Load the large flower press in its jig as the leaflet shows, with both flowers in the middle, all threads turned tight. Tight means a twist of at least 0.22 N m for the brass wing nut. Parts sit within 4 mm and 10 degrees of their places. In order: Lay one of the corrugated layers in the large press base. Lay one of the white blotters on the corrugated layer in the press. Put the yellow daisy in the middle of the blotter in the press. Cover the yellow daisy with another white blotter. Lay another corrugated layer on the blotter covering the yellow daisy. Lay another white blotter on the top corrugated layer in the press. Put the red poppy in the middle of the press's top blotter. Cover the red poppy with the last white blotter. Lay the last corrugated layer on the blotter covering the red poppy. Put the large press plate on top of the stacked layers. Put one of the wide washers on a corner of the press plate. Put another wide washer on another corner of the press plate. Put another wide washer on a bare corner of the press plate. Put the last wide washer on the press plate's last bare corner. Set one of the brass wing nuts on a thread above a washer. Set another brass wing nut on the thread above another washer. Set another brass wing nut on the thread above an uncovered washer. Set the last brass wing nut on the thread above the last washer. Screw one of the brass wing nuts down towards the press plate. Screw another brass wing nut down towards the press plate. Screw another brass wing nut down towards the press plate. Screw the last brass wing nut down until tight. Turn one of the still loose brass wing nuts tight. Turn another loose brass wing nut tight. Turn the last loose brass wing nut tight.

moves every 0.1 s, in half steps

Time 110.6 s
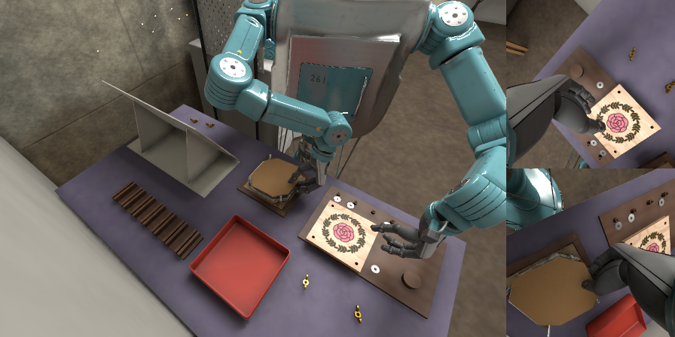C550 R526652361425565507559572463002t514539624i521555625m504557627e483573373 L573640310441568544445427541041t514488627i519414628m505450609e637600352

Lt501530497i495474496m502513459
Li498485496m501502475
Li499493498m501501491
Lm500499496
hold
Rt502504499i500497499m500496498 Lt500495501i500505501
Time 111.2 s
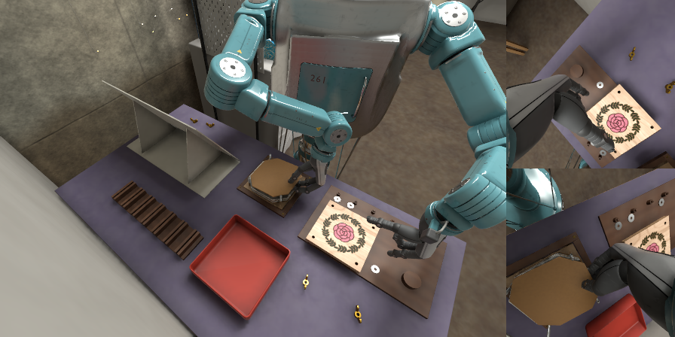C550 R526652361425565507559572463002t514539624i521555625m504557627e483573373 L573640310441568544445427541071t515512623i516396624m506457575e637600352

Rt499500500i500499500m500499500 Lt500489501i500511501
Rt500499500i500501500m500501500 Lt500485501i500512501
Rt500498500i500502500m500502500 Lt500487500i500508499
Rt501498500i500502500m500502500 Lt499488500i499509499
Rt501497500i500503500m500503499 Lt499487500i499511500
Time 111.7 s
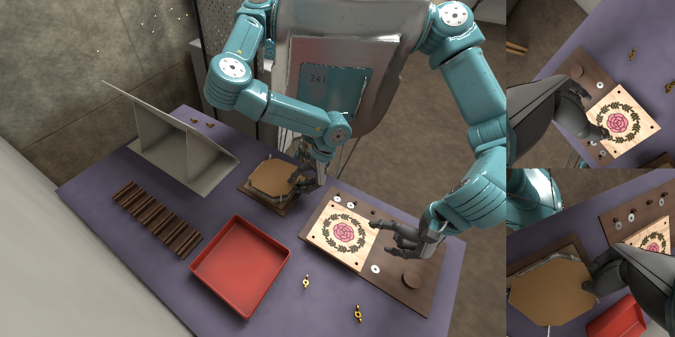C550 R526652361425565507559572463006t513537624i521557626m504559627e483573373 L573640310442568544445427541045t515494624i515412625m506456574e637600352

Rt501493500i500507500m500506499 Lt500487500i500512500
Rt501494500 Lt500489500i500512500
Rt501496500i500504500m500502499 Lt500491500i500512500
Lt500492500i500510500
Lt500493500i500506500
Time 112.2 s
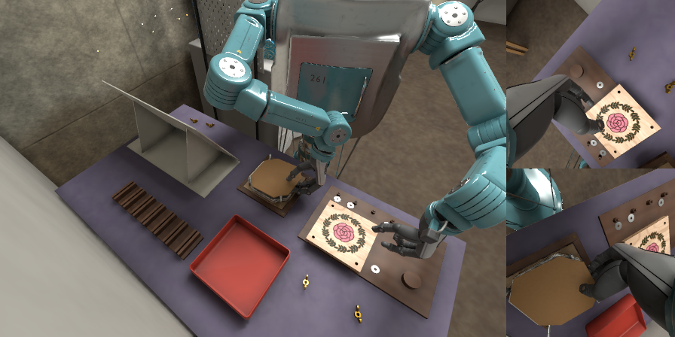C550 R526652361425566507559572463017t515530624i521562625m504564626e483573373 L573640310442568544445427541019t515478624i515430626m506456574e637600352

Ri500503500 Lt500497500i500504500
Lt501500500
Lt501495499i501507499m500500499
Ri500503501 Lt500498500i500501500m500501500
Ri500504501 Li500499500m500500501
